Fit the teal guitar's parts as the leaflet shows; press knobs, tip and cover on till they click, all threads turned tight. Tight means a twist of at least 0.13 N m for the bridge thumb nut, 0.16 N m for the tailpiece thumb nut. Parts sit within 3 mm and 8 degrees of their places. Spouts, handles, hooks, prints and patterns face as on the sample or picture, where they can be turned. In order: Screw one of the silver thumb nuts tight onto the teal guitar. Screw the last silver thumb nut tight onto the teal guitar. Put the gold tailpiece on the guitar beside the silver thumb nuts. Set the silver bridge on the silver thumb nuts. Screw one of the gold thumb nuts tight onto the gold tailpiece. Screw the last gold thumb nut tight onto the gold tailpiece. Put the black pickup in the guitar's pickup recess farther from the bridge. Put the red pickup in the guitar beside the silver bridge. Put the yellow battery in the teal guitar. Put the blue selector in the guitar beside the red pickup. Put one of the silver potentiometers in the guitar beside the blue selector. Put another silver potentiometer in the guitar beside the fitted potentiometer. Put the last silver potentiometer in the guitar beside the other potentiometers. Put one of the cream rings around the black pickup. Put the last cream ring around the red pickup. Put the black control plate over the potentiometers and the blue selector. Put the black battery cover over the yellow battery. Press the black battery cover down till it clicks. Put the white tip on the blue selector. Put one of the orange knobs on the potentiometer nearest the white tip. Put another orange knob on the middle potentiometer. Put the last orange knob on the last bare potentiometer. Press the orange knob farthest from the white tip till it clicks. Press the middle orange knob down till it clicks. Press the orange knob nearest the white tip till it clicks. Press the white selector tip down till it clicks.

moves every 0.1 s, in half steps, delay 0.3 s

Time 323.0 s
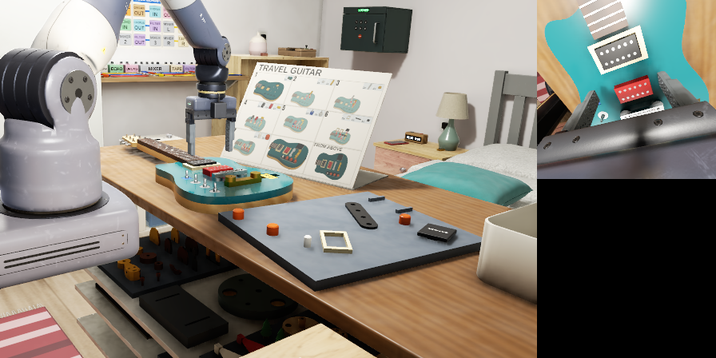C515 R474566552499600500584501555090e448451498

R557502410500518500500
R557502410500518500500
R558502408498518499500
R560502409498518499500
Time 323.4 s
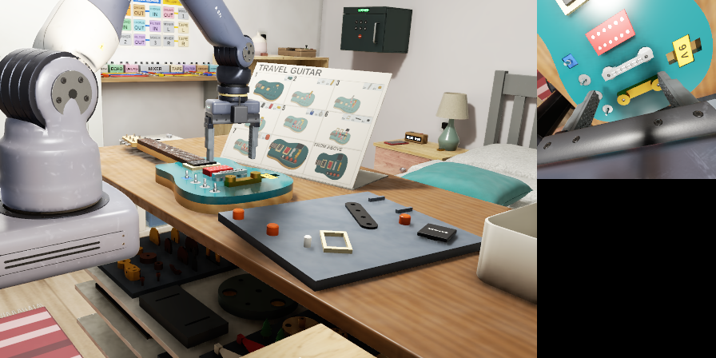C515 R488566532499600500590501543090e454447487

R560502409498516499500
R558502408498516499500
R557502410498516499500
R560500409499518497500
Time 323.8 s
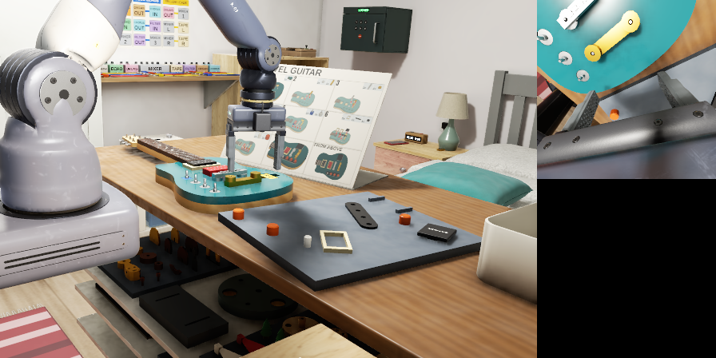C515 R501566512499600500595501530090e460444477

R560500409499518497500
R561502408498518499500
R558506408500518500500
R557510410500516500500
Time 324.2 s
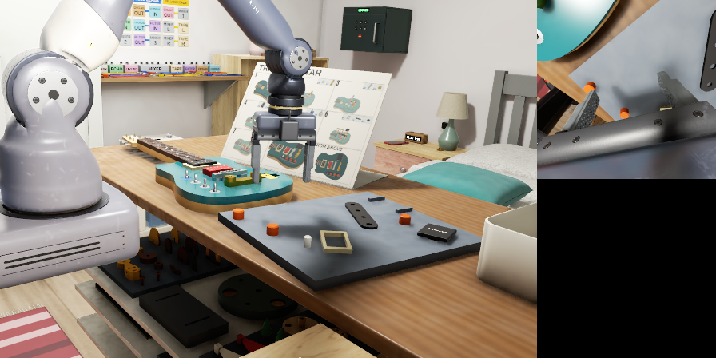C515 R515566492499600501598501518090e466444467

R554522417498514499500
R547538430498514499500
R532544451498510499500
R514540478
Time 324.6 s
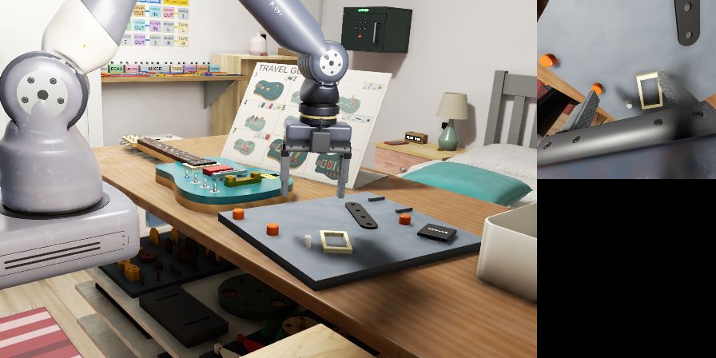C515 R528567472499600501600501505090e473446458

R503528495
hold
hold
hold
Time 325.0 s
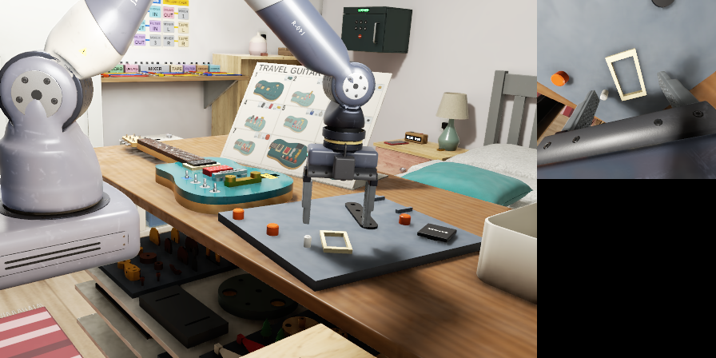C515 R536575460499600501600501497090e482452454

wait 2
R496500503
hold
R496502503
hold
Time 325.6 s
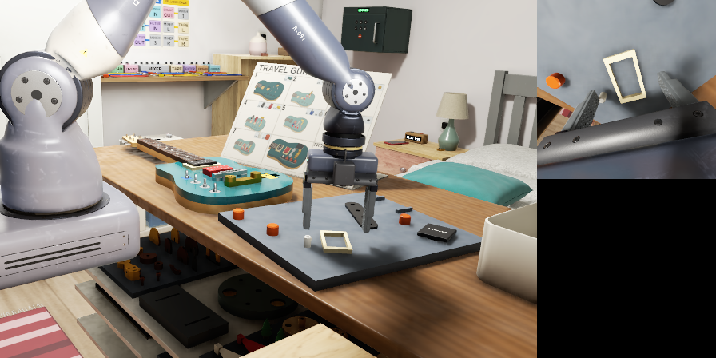C515 R536576460499600500600501497090e482452454

hold
R499508502500502500471
R499514502
R499520502
R499524502
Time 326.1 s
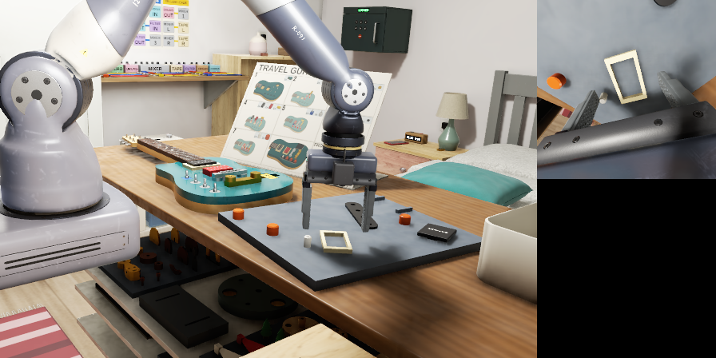C515 R536576461499600500600501497090e482452454

R499522502
R499518502
hold
R497504501
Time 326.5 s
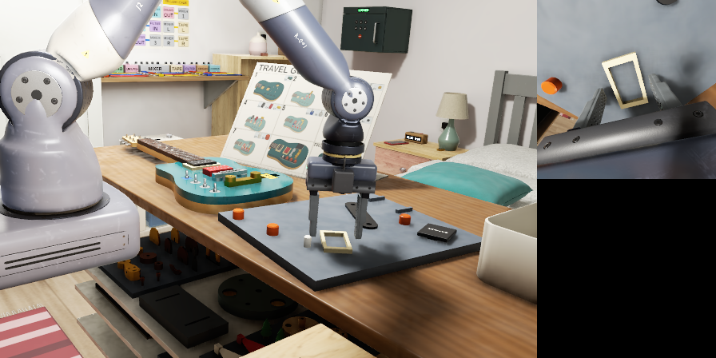C515 R536580461499600500600501497061e485455454

hold
hold
R497500501500500500479
hold
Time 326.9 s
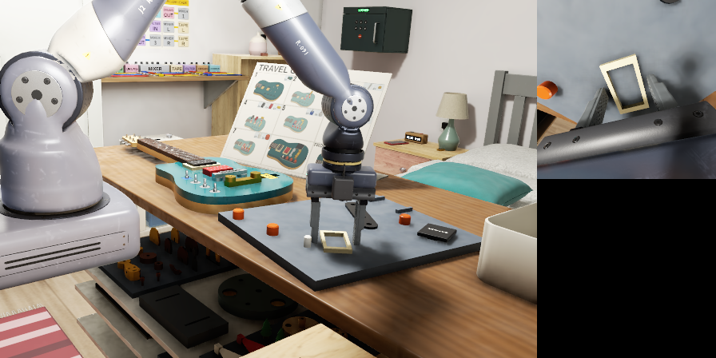C515 R536582461499600500600501497061e486456455

hold
hold
hold
hold
R497500501500500500493
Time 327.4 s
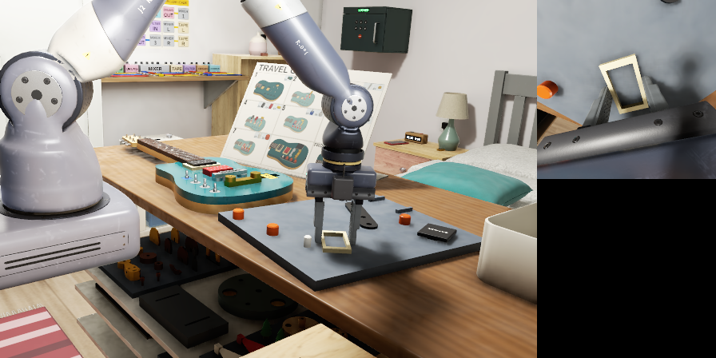C515 R536582461499600500600501497047e486456454

R497490501
R496474503
R491452513498502499500
R481436528498508499500
R465442552500514500500
